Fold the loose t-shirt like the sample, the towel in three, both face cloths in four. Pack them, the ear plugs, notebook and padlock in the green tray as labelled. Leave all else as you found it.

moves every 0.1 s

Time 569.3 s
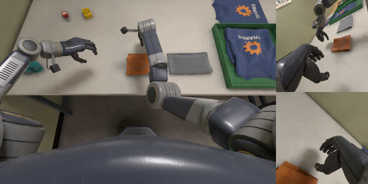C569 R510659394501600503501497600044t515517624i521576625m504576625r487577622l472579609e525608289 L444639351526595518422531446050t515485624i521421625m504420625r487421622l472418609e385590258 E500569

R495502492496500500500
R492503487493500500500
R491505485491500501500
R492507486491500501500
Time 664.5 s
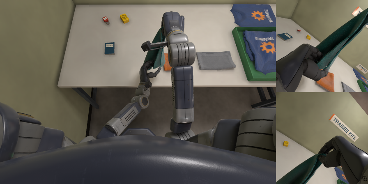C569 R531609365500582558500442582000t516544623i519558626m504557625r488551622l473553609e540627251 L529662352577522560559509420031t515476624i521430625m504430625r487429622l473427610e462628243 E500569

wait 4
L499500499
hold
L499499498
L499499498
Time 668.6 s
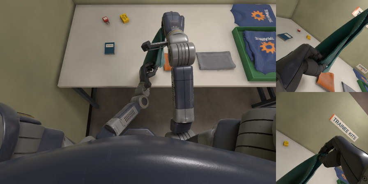C569 R531609365500582558500442582000t516544623i519558626m504557625r488551622l473553609e540627251 L529663351577523560559509420000t515457622i520442625m504444624r487447622l472445609e462628243 E500569

Li500516494r500501500
Lm501506498r500501500l500501500
hold
Lt503478490
Lm500506497r500501500
Ll501501500
hold
Lt503478489
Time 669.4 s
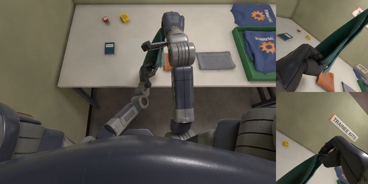C569 R531609365500582558500442582000t516544623i519558626m504557625r488551622l473553609e540627251 L529663351577523560559509420000t516457623i520442626m504444625r487448622l473447609e462628243 E500569

hold
hold
R500501498 L494499499500499500500
R500503498 L487500499
R499505498 L480500499500499500500
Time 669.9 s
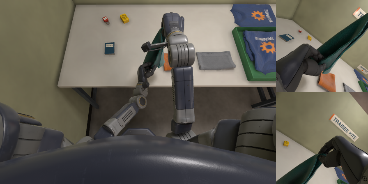C569 R531610365500582558500442582000t516544623i519558626m504557625r488551622l473553609e541628250 L525663352576523560560509421000t516457622i520442626m504445625r487448622l473447609e459628243 E500569

R499506497501500500500 L475499499499498501500
R499507497 L473498499499498502500
R500507497501500500500 L474498499499498503500
R500506497501500500500 L474497500499498503500e460498515
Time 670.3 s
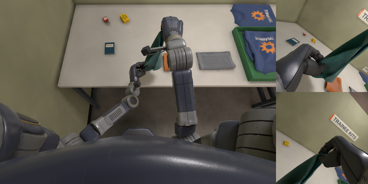C569 R531614364500581559500441581000t516544623i519558626m504557625r488551622l473553609e545628248 L514662352574526562562510422000t516457622i521442626m504445625r487448622l473447609e445629246 E500569

R499506498501500500500 L474496500498498503500
R500506498 L473494501497498504500
R500505497501500500500 L475491501497499505500
R500505497 L476489501497498505500
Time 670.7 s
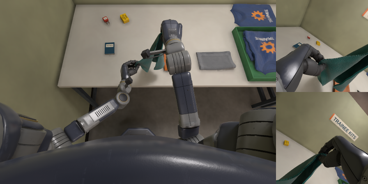C569 R531616364500580560500440580000t516544623i519558626m504557625r488551622l473553609e549629246 L502660353570534563564510424000t516457622i521442626m504444625r487448622l473447609e430626250 E500569

R499505497501500500500 L476488502497498506500
R500505497 L477487503497499506500
R500505497501500500500 L480486503497499506500
R500504498 L483485502499502509500
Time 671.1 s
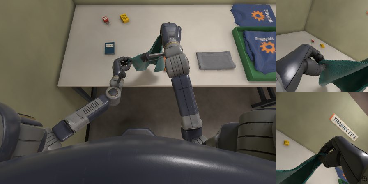C569 R531619363500579561500439579000t516544623i519558626m504557625r488551622l473553609e553629244 L492654354565543562564513424000t516457622i521442626m504444625r487448622l473447609e422623250 E500569

R500503498 L485486502501506512500
R500503498 L487487503502507513500
R500503498501500500500 L489487503502507513500
R500503498 L490487503502507513500
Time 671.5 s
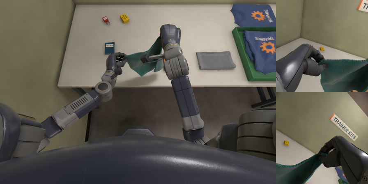C569 R531620363500579562500438579000t516544623i519558626m504557625r488551622l473553609e555629244 L486649356562554557551527418000t516457622i520442626m504445625r487448622l473447609e413619252 E500569

R500504498 L490486503502507513500
R500504498 L492486502502506514500
R501503498 L492486503502505514500
R501503498501500500500 L493486503502505514500e485485516
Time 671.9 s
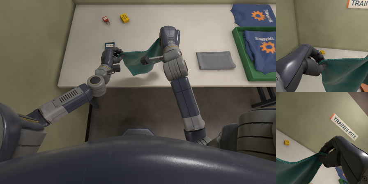C569 R531622363500579562500438579000t516544623i519558626m504557625r488551622l473553609e557629243 L482644357554565553537538415000t516457623i520442626m504445625r487448622l473447609e404612259 E500569

R501503497 L494485503502504514500i500517493
R500503497 L496485502502503514500
R501503498 L497486502502503514500
R501504498501500500500 L497487502502502515500
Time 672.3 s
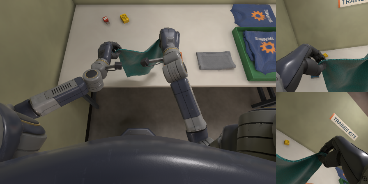C569 R531624362500578562500438578000t516544623i519558626m504557625r488551622l473553609e560629242 L479638359541574553523548415000t517457622i523442626m504445625r487448622l473447609e399605267 E500569

R500504498 L498487502503501515500
R500504498 L499487502503501515500
R500504497 L499488501503500515500
R500504497501501500500 L499489501504499514500
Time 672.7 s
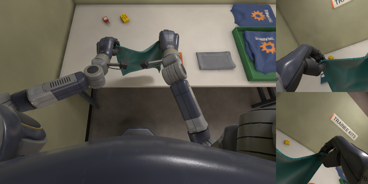C569 R531626362500578563500437578000t516544623i519558626m504557625r488551622l473553609e562628241 L478633360524579556511555417000t517457622i523442626m504445625r487448622l473447609e397600275 E500569

R501503498 L498490501505498514500
R501503498 L498490501505497514500
R500504498 L499491501505496513500
R500503498 L500493500504497511500
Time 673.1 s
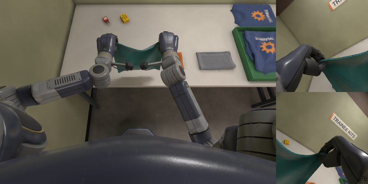C569 R531628361501577563501437577000t516544623i519558626m504557625r488551622l473553609e564628241 L476629361505578563502563422000t517456622i523442626m504445625r487448622l473447609e400599281 E500569

R501502498501500500500 L500495499503498508500
hold
L500499499
hold
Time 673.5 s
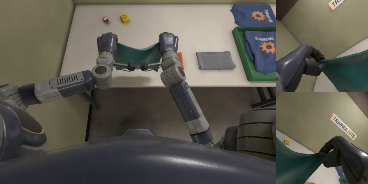C569 R531628361501577564501436577000t516544623i519558626m504557625r488551622l473553609e565628241 L476628362501577564500564423000t517456622i523442626m504445625r487448622l473447609e401600282 E500569

hold
hold
hold
hold
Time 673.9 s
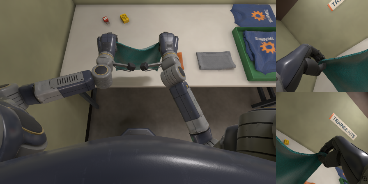C569 R531628361501577564501436577000t516544623i519558626m504557625r488551622l473553609e565628241 L476629362501577564500564423000t517456622i523442626m504445625r487448622l473447609e401600282 E500569

hold
hold
hold
hold
